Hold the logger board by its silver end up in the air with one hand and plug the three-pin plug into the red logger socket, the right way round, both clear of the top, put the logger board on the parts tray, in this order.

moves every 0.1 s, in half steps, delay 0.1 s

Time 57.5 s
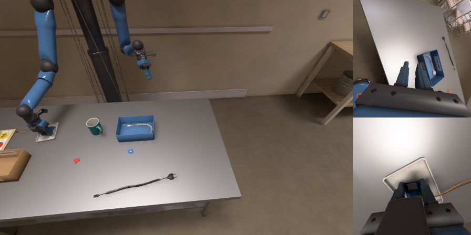C548 R284734423499600505400499505043e294651496 L453675501534576445462458418020e395665595

hold
hold
hold
R499500502500500500513
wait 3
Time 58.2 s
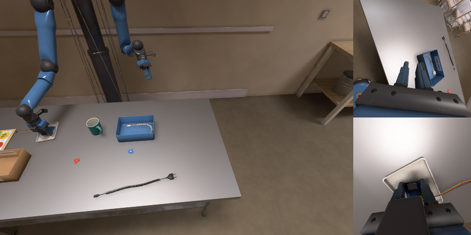C548 R284734423499600505400499505043e294651496 L453675501534576445462458418020e395665595

hold
hold
R500496500
R500482500
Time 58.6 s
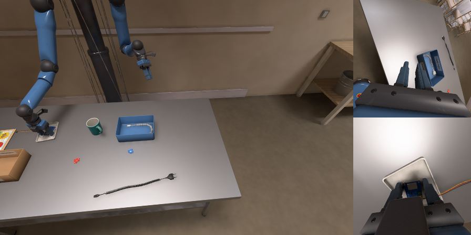C548 R284734423499600505400499505056e294651496 L453675501534576445462458418020e395665595

R500466500
R501456498497500501500
R500454500492500502500
R500448500486500503500
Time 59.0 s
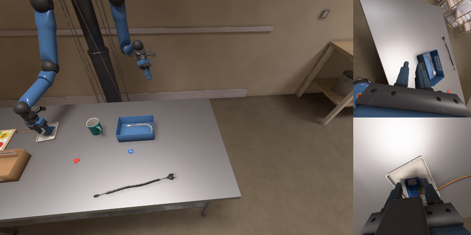C548 R284726423499600503400499505056e295654500 L453675501534576445462458418020e395665595

R501444498482500503500
R501436498475500503500
R501432498469500504500
R501428498469500504500
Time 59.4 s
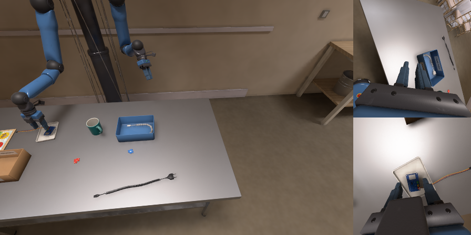C548 R284713423497599486400497505056e296659512 L453675501534576445462458418020e395665595

R499430497471500505500
R498456499482500503500
R500486500493500500500
hold
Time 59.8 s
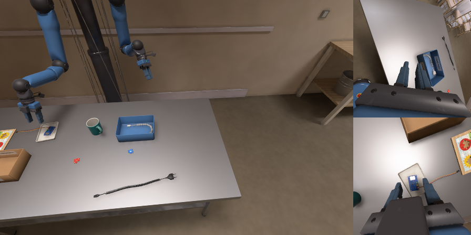C548 R284701423494595470400496506056e297661518 L453675501534576445462458418020e395665595

hold
hold
R500500500
R500502500
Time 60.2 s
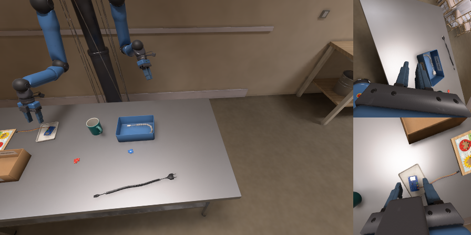C548 R284701422494595469400496506056e297661518 L453675501534576445462458418020e395665595

hold
hold
hold
hold
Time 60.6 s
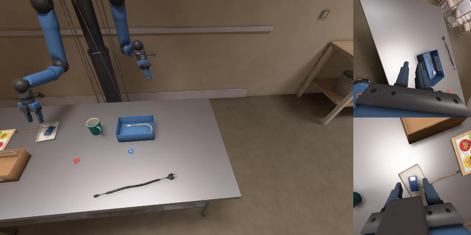C548 R284701422494595469400496506056e297661518 L453675501534576445462458418020e395665595

hold
hold
hold
hold
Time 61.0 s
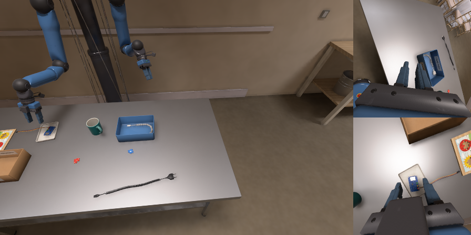C548 R284701422494595469400496506056e297661518 L453675501534576445462458418020e395665595

hold
hold
hold
hold
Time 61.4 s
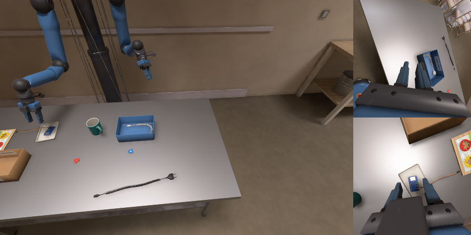C548 R284701422494595469400496506056e297661518 L453675501534576445462458418020e395665595

done
